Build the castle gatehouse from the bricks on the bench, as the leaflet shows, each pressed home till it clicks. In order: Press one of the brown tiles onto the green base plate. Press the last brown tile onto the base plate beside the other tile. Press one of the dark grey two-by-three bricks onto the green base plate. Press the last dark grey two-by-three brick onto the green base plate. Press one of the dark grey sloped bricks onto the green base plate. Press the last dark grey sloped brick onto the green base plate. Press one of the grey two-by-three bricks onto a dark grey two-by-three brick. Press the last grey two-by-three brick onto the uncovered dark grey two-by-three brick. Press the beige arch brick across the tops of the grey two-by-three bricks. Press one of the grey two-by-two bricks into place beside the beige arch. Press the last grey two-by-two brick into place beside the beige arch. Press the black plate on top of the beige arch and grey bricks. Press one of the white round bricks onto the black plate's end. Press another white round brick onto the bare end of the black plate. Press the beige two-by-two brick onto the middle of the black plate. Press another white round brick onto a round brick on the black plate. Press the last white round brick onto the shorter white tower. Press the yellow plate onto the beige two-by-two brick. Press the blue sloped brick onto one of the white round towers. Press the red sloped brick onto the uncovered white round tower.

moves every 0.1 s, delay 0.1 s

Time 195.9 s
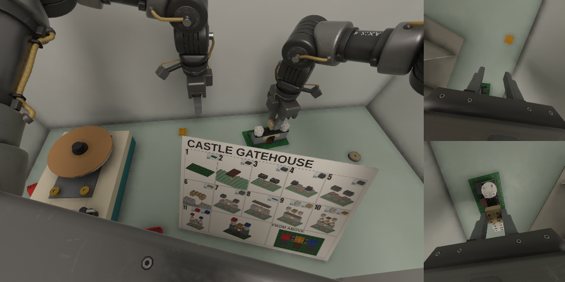C555 R553630358500600500521500402030e588539313 L489609361500600500491500600042e434520344

R500512499
R500508500
R500504500
hold
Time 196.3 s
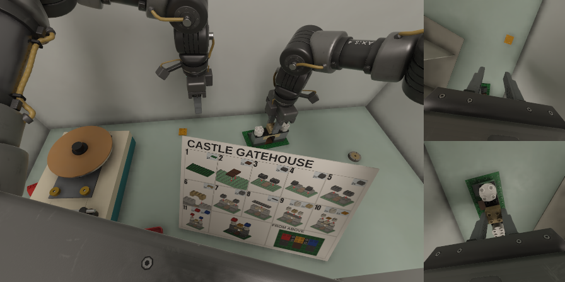C555 R553634358500600500521500402030e588541313 L489609361500600500491500600042e434520344

R500501500
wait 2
R500502500
R500505500
R500507500
R500509500
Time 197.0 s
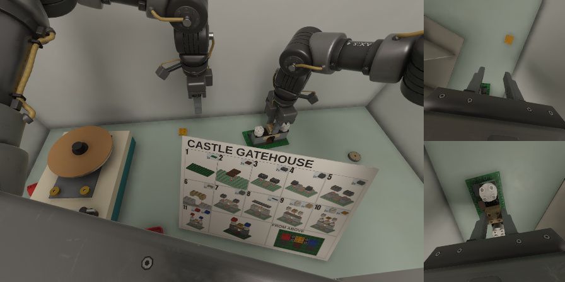C555 R553635358500600500521500402030e588542314 L489609361500600500491500600042e434520344

hold
R500507500
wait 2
R500503500
R500500500500500500512
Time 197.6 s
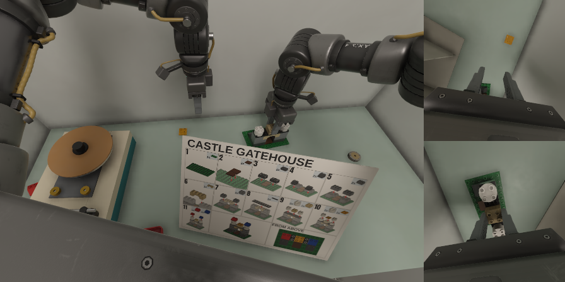C555 R554635358500600500521500402030e588542314 L489609361500600500491500600042e434520344

hold
hold
hold
hold
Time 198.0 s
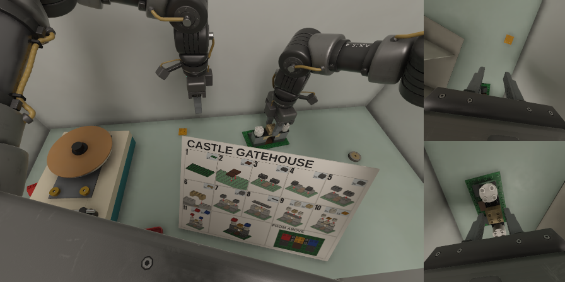C555 R553635358500600500521500402042e588542313 L489609361500600500491500600042e434520344

hold
hold
R500495500 L498494498
R500489499 L496486496e496485495
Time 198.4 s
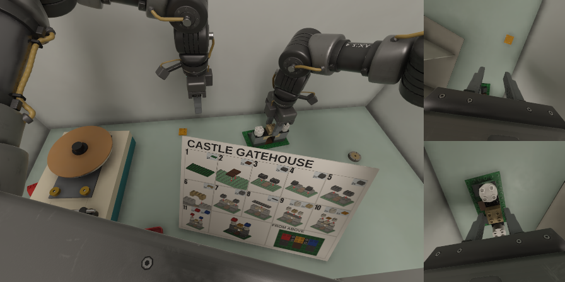C555 R553635358500600500521500402042e588542313 L489609361500600500491500600042e434520344

R498478499500499500500 L493472492e493470489
R494470498500498500500 L490462489500501500500e489466486
R488464496500496500500 L489454486e485465483
R480461494500494500500e488468497 L487452486500501500500e485461479
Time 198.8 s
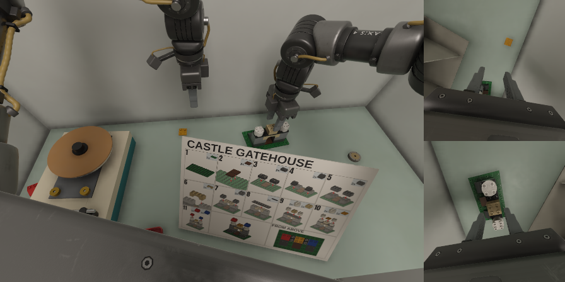C555 R551625357500600500524500403042e588535313 L485596358500600500492500600042e429508339

R473460493500491500500e482462497 L487451486e486460476
R470459492500490500500 L487451486500501500500e486464476
R470459492500490500500 L487451485e487465473
R469459492500490500500e475464493 L487451486e488463470
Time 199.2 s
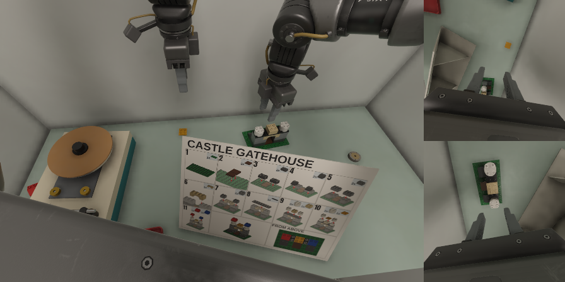C555 R540609355500600500536500407042e581521311 L481577352500600500493500600042e424493329

R470460492500490500500e473464491 L488453487500501500500e490467471
R473463492500490500500 L489457488e491474474
R479471494499492500500 L491467490e495479477
R485481497499495500500 L494477494e499481480
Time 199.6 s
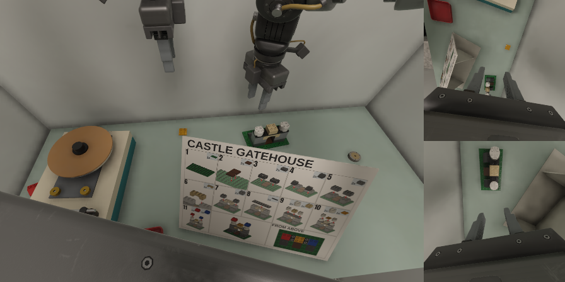C555 R530594352500600500547500412042e572509308 L476560348501600501494499600042e420482319

R493491499 L498489497499500501500
hold
hold
hold
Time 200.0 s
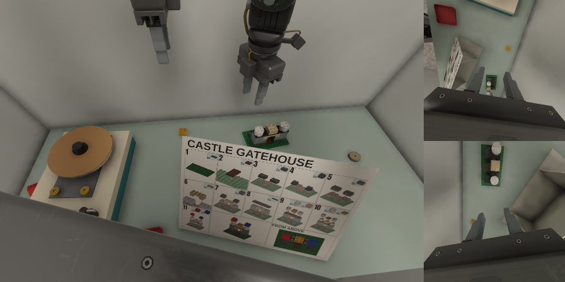C555 R528592352500600500549500413042e569508307 L475557347500600500494500600042e420479316

L499500500
B500500503
B499500513
B498500528
